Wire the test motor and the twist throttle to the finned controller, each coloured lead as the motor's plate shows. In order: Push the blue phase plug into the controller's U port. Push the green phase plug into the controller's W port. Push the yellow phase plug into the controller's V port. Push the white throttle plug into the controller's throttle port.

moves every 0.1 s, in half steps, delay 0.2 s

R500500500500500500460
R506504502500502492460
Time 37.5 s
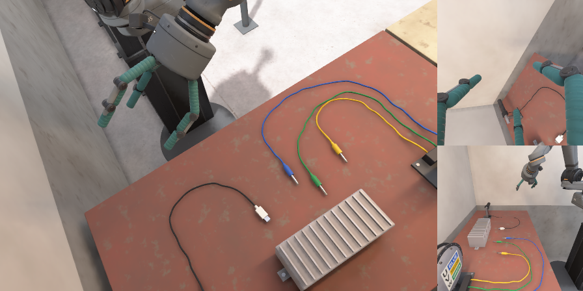C561 R438609320434556450461531586128e451530382

R512512505497508478460
R521524511496516460460
R529532514495522444460
R537540518494530434460
R543544522496538426460
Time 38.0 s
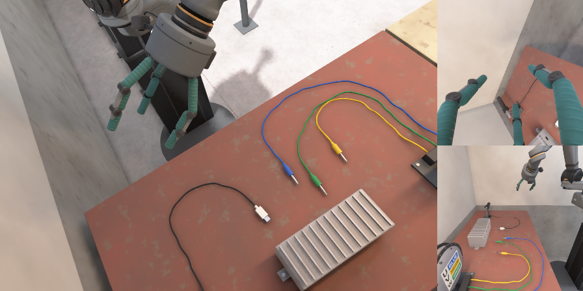C561 R443614322447571454480542588098e444528383

R549546523500544424460
R549546523502550426460
R549546523506554432460
R551544523508556433464
R551546523511560437500
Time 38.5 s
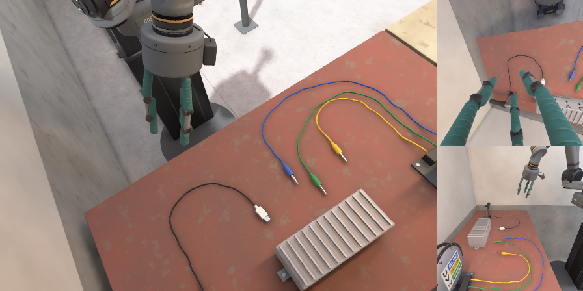C561 R455626328485593467545536582053e431525385

R549546523513564439500
R549546523513568443500
R551546525515570447500
R553546525515568451500
R549544521514566457500
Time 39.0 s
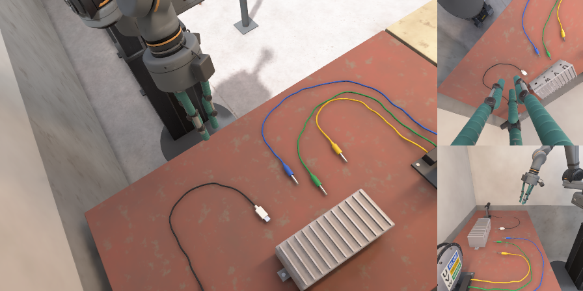C561 R469638333520595475591491540026e427527382

R545544522512564461500
R545544522510562465500
R547544525510562465500
R558550527506566464500e530566536
R566558530502572462500e564570541
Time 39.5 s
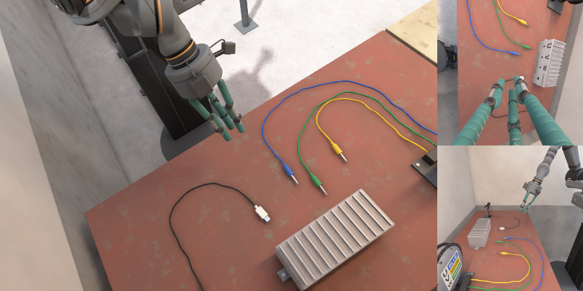C561 R482649338536587467588457482026e430537382

R574562528494572460500e585582553
R568564526486566463500e594594565
R551554523482554467500e591592561
R539540518482540471500e581580550
R529528512485524479500e562560537
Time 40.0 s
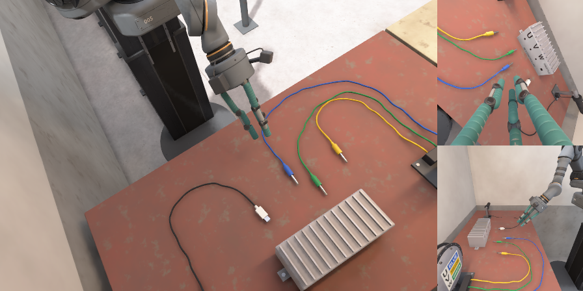C561 R499664344536571440544430444026e451558396

R518518507489514487500
R508508504
R502502504
R500500502500500500500
R500502500
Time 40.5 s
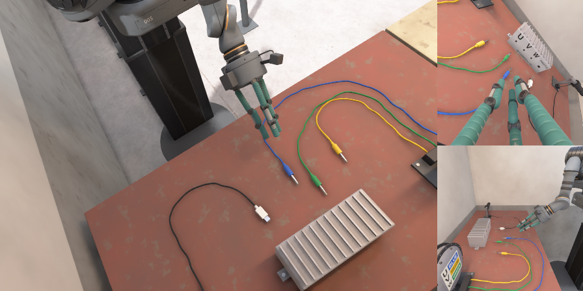C561 R503668346536562430529422445026e460567401

hold
R502506494
R505512486e513508485
R511522477e523516477
R516532471
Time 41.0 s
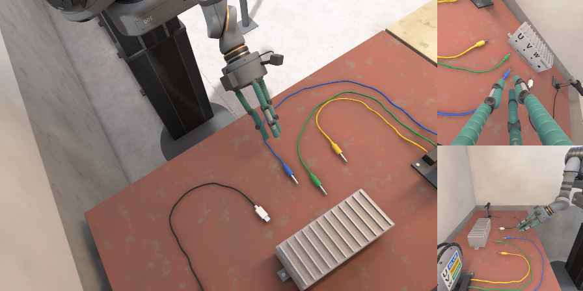C561 R504670345535562430528422445026e461568400

R518540463500498498500
R522542457500498498500
R518544459
R518542465
R515538475
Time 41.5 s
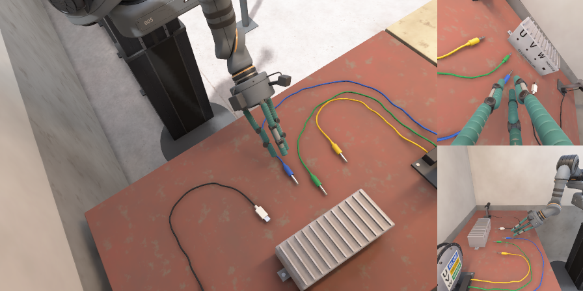C561 R509680335536562430529422445026e466579391

R509530485500498498500
R504522494
R500512496
R500506498
hold
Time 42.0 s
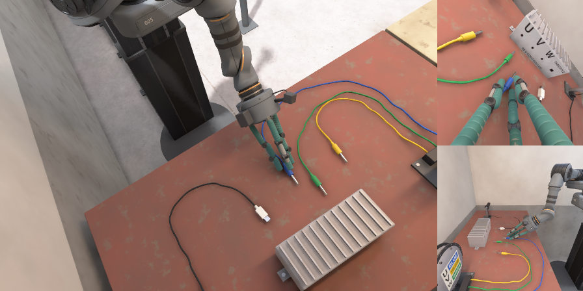C561 R511687331537562431528421445026e467587388

hold
R502502498
R504506496
hold
hold
R502506498502500500473
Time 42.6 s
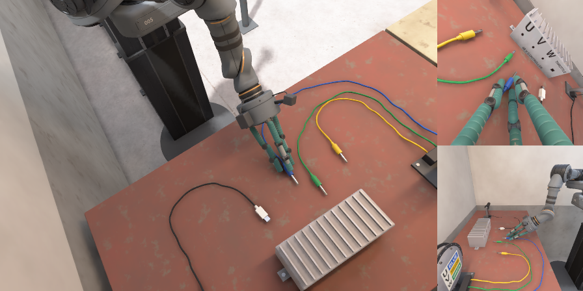C561 R511688330537562430528421445026e467587387

hold
hold
R504504498
hold
R502500500
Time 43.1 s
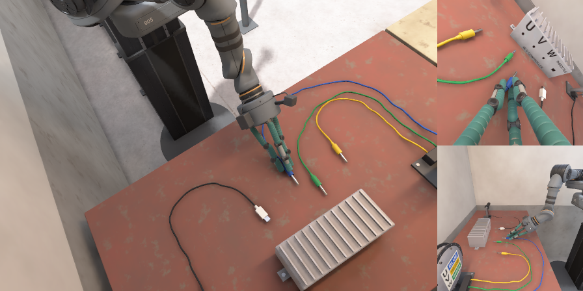C561 R511688330537562431529422445017e467587387

R504492498500498500500
R508482496
R516468491500498500500
R529460486500496500500
R551468477500496500500
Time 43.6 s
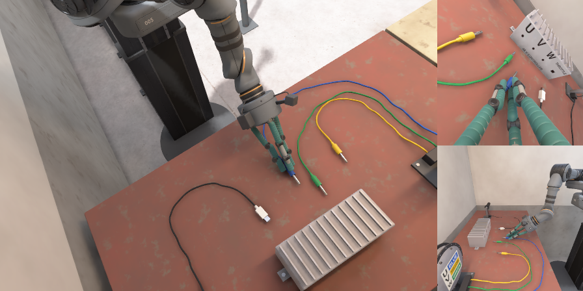C561 R513686330538562431529422445016e467584386

R566482470500496500500
R574490468500494500500
R568494468
R552496471500496498500
R539498476500496498500
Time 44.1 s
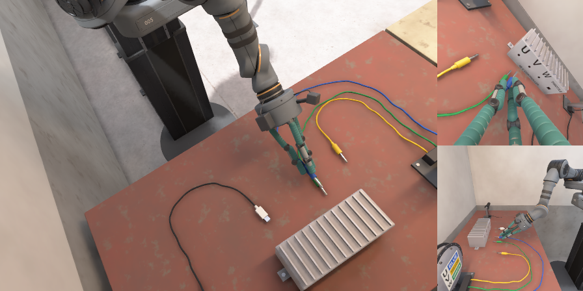C561 R528680322540562433532422446016e473582381

R523500483
R511500489500498500500
hold
hold
hold
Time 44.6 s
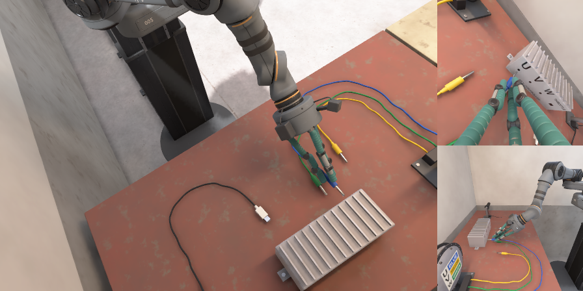C561 R535679317542562434533422447016e476584378

hold
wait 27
R502502494
R503504490
R505504488
R509502487
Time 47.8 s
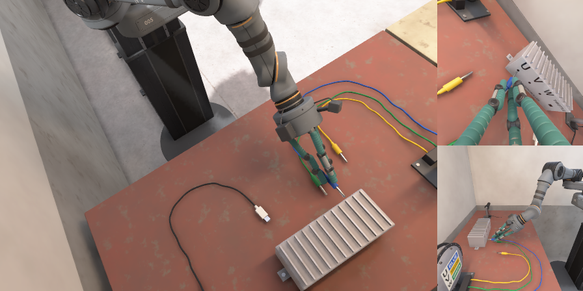C561 R535680316542562434533422447016e476585377

R511500483
R511500481
R511498483
R509500487
R509496485
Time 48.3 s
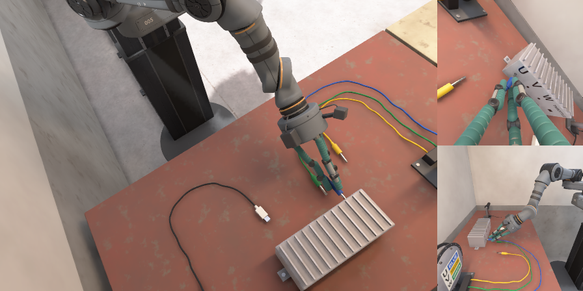C561 R538680312542563434533422447016e477586374

R511496483498500500500
R511494483
R513494481
R515494477
R519494473
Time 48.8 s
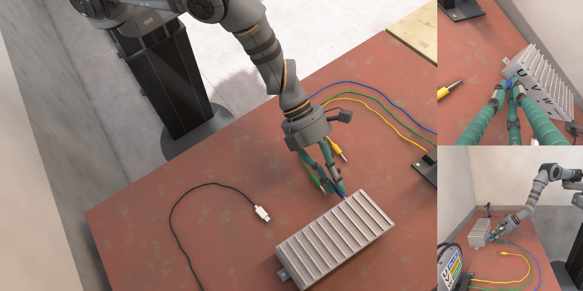C561 R539680310541564435534423446016e479586373

R520494471
R519494475
hold
hold
R509494487
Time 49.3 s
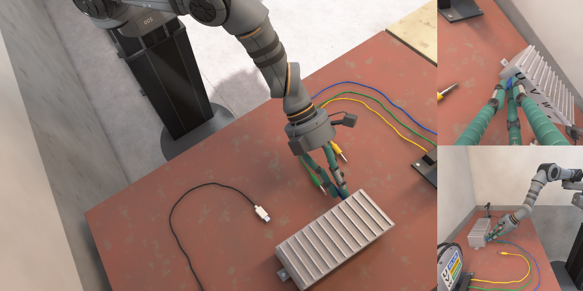C561 R540680308540564435534423446016e480586371

R506496494
R502498500
R500498504
R498500504
hold
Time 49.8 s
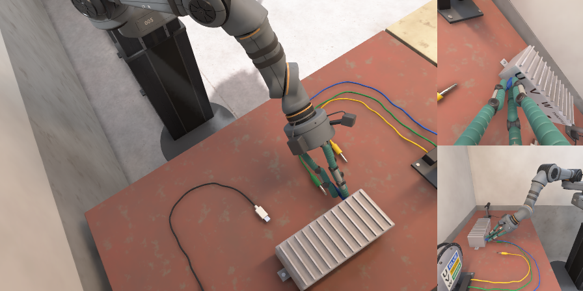C561 R540680308541562434533422447016e479587372

hold
hold
hold
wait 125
R498500506502500500510
hold
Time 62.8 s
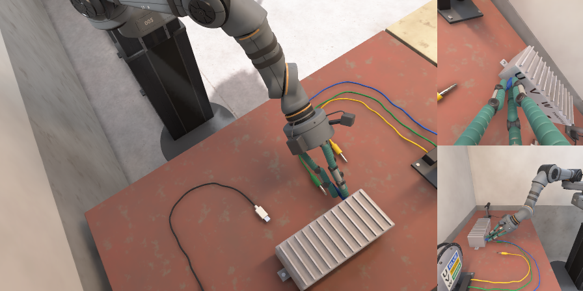C561 R540680308541562433533421448016e479587372

hold
hold
R498498500
R494492506498502500500
R489484517
